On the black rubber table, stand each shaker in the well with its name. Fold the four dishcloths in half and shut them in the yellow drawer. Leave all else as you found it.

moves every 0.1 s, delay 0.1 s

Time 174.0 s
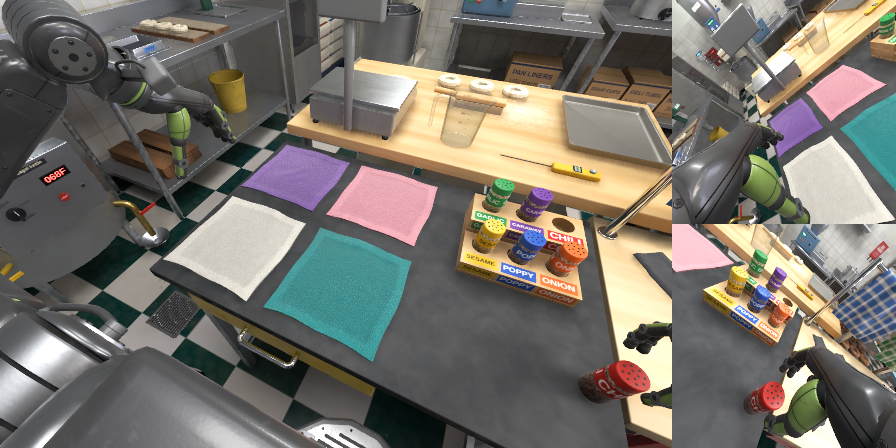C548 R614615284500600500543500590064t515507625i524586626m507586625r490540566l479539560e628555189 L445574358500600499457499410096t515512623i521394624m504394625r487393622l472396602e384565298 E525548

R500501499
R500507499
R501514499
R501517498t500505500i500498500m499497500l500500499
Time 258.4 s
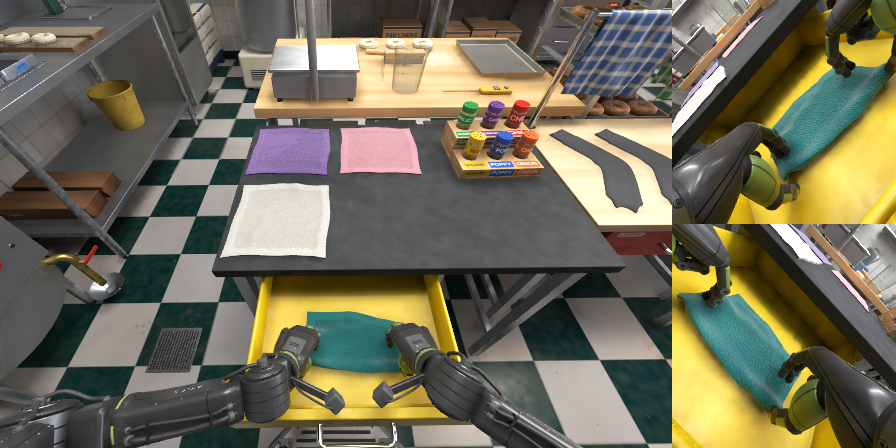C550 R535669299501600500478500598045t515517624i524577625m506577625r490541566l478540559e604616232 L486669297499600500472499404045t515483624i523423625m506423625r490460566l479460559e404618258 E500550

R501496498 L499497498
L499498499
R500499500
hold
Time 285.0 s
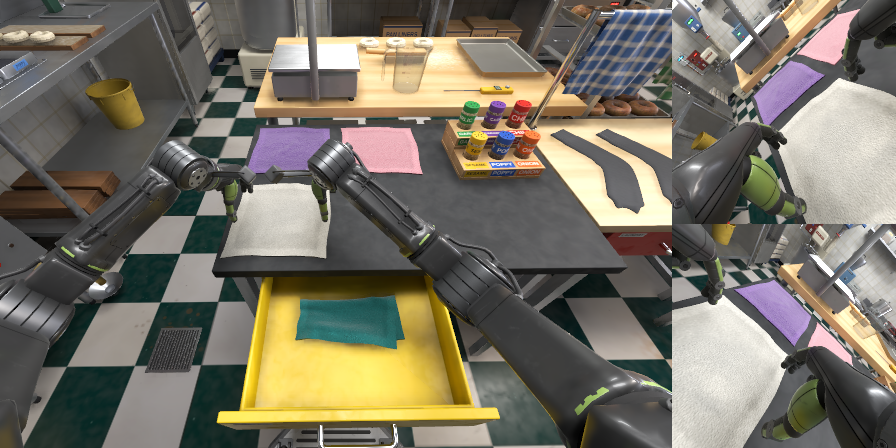C550 R490627377500600501487499599082t515498625i524595626m506595625r490541566l479539559e551597304 L443627376500600501487501401081t515501624i524405626m507405625r490460566l479461560e399593288 E500550

R499516503e500498501 L499516502
R501516500e499503498 L500515500
R502515499 L500515499
R501512499 L501512499
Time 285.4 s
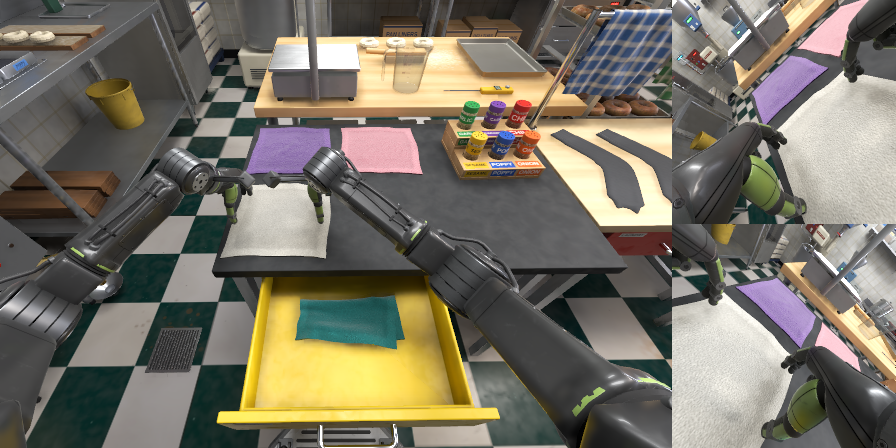C550 R489634379500600502487498599082t515498625i524595626m506595625r490541566l479539559e551598304 L442634378500600501487501401081t515501624i524405626m507405625r490460566l479461560e400595287 E500550

R501506499 L501507499
R501501499
hold
hold
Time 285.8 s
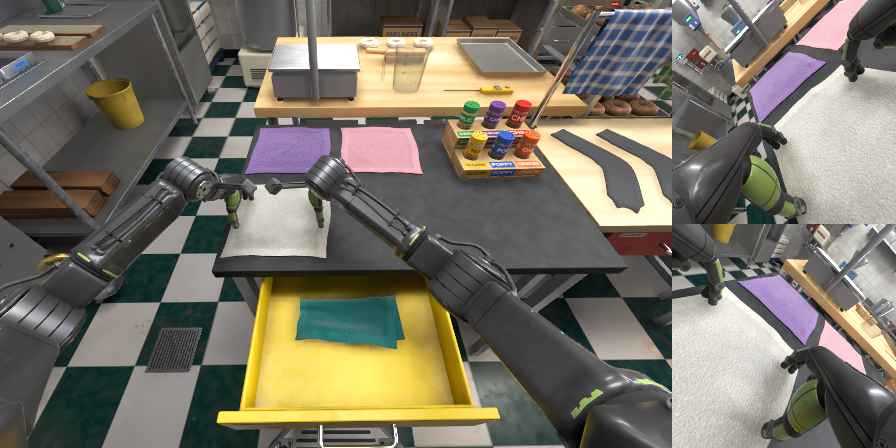C550 R489637379500600502487498599082t515498625i524595626m506595625r490541566l479539559e551598303 L442637378500600502487502401081t515501624i524405626m507405625r490460566l479461560e401596287 E500550

hold
hold
L501498499
R502498499
L502497499
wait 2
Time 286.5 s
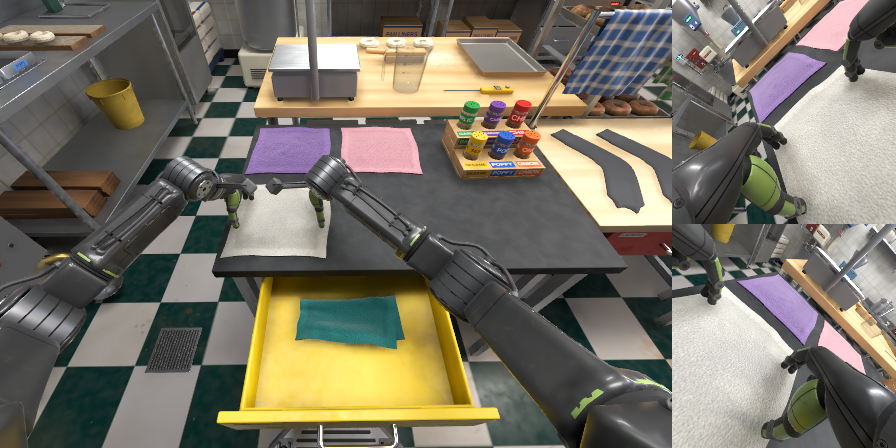C550 R489636379500600502487498599082t515498625i524595626m506595625r490541566l479539559e551598303 L443637378500600502488502401081t515501624i524405626m507405625r490460566l479461560e401596287 E500550

hold
R501499498 L500500498
R500501496 L500501498
R500503495 L501502498
R500503495 L501503498
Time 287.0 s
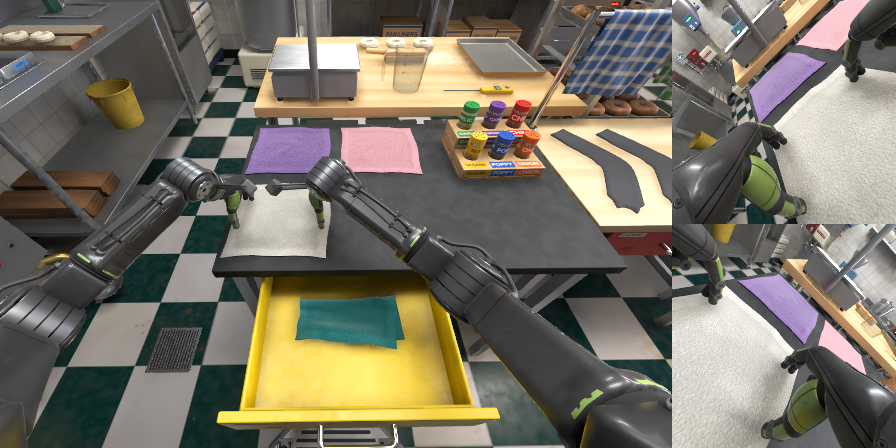C550 R489637378500600502487498599082t515498625i524595626m506595625r490541566l479539559e551599303 L443638377500600502488502401081t515501624i524405626m507405625r490460566l479461560e400596286 E500550

R501503496 L501503498
R501503497 L501503498
R501502498 L501503499
R501502499 L501502499
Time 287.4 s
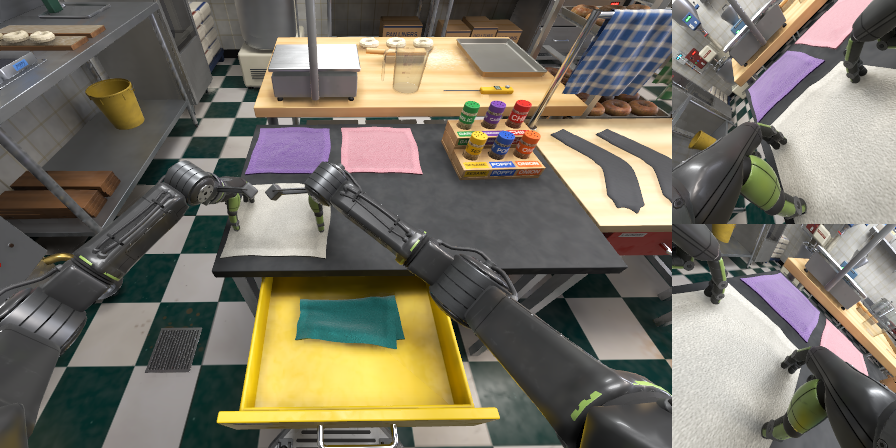C550 R489639377500600502487498599082t515498625i524595626m506595625r490541566l479539559e552600302 L442640377500600501488501401081t515501624i524405626m507405625r490460566l479461560e401597286 E500550

R501503499 L501502499
R501503499 L501502499
R501503499 L501502499
R501503499m500501500 L501503499
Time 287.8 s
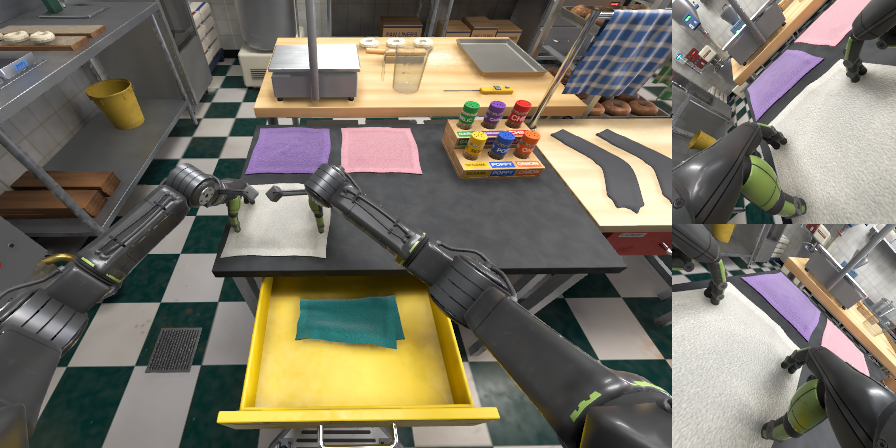C550 R489640378500600502487498599082t515498625i524595626m506595625r490541566l479539559e551600302 L442641377500600502488502401081t515501624i524405626m507405625r490460566l479461560e401597286 E500550

L501504499
Li500499500
R501504499 Lt501500500
Rt501501500i500501500
hold
R501503499 Lt501500501m499499501
L501504499
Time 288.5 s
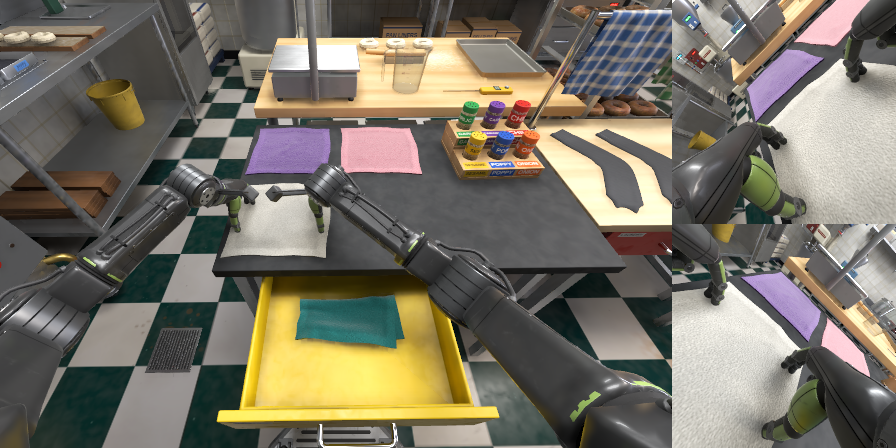C550 R489640378500600502487498599082t514498624i524595626m506595625r490541566l479539559e551600303 L442641378500600502488502401081t514502624i524405626m506405625r490460566l479461560e401597287 E500550

Lt502500501
Lt502500500m500498500
Rt502501500m501501500 Lt502501500m500499500
Ri500501499 Lt501496500i500502500m500502499r500499499l500500499
Rt501505501i500499500m500498500 Lt501489501i499506500m500506499r500500497l500500498
Rt501514501i500494501m500493500r500500498l500501499 Lt501481501i499509501m500510500l500500497
R501503499t501522501i499490501m500489500r500500497l501500497 L500503498t502477501i499510501m500511500r500500497
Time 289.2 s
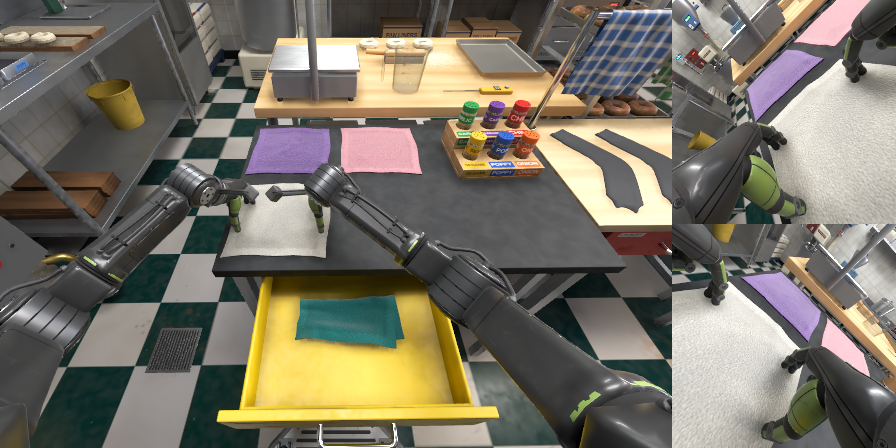C550 R489640378500600502487498599081t514499624i524594626m506594625r490541566l479539559e551600303 L443641378500600501487501401077t514501625i523409626m506409625r490460564l479461558e401597287 E500550

Rt501522501r500500497l501501497 L500503499t502479500r500500497l501499497
R502504500t501521499i500491500m500491499r500500497 Lt502481499i500508500m500507499r500500497
Rt502519499i500493500m500494499r500500497l500500498 Li500507499m500506499r500500497l501499498
R502504501t502520498i500492500m500494499r500500497l500500498 Lt501484498i500508499m500507499r500500497l500500498
